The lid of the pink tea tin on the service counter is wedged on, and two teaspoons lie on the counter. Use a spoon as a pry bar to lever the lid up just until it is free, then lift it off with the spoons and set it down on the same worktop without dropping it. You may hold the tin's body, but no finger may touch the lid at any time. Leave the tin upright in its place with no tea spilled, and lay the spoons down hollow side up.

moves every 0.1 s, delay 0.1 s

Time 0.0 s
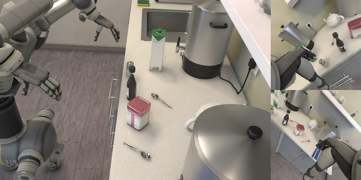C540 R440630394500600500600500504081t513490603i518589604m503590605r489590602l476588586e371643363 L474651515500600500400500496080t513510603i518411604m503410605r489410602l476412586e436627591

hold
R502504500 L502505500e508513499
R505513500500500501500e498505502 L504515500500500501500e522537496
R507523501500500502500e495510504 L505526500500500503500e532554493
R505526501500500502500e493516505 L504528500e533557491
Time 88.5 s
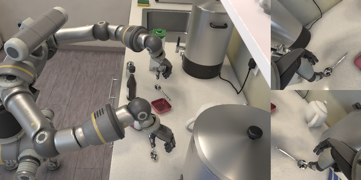C540 R533690399493600495599507507033t513516605i518562605m503562605r489563602l477565592e442671381 L541691503481598495414481452034t513484604i518437605m503437605r490437602l476435592e467655544

R487467495t500489500i500511500m500511500r500511500 L494467499t500511500i500489500m500490500r500489500l501493499e496482495
R488470496t500489500i500511500m500511500r500511500l500506498 L495470500t500512500i500489500m500489500r500489500l501493498e497484495
R491476497t500488500i500511500m500511500r500511500l500509496 L497477500t500512500i500490500m500489500r500490500l500492497
R494483498t500489499i500509500m500511500r500511500l500510496 L498484500t500511500i500489500m501489500r500490499l499490496
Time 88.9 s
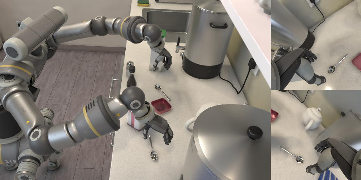C540 R527675397493600495599507507063t513502605i518578606m503577605r489578602l477575592e440666379 L539676503481598495414481452064t513499604i518422605m503422605r490421603l477422591e465646542

R497491499t500490498i500509499m500511500 L498491499t500509499i500492499m501490500r500491499l499491496
Ri500506499r500506500l500506497 Li500495499m500494500
R500501500l499505497 Lr500497500
hold
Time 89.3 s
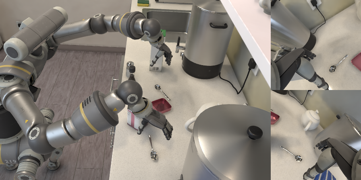C540 R526672397493600495599507507081t513490603i518588604m503590606r489589602l477584588e440665380 L538673502481598495414481452080t513510604i518413605m503411605r490411602l476413586e465645541

hold
hold
hold
hold
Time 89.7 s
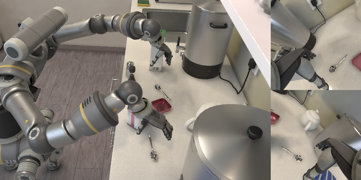C540 R526672396493600495599507507081t513490603i518588605m503590606r489590602l477585587e440665379 L538673502481598495414481452080t513510603i518412605m503411605r490410602l476412586e465645541

hold
hold
hold
hold
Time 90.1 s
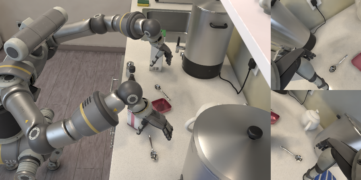C540 R526672396493600495599508507081t513490603i518588605m503590606r489590602l477585587e440665379 L538673502481598495414481452080t513510603i518412605m503411605r490410602l476412586e465645541

done
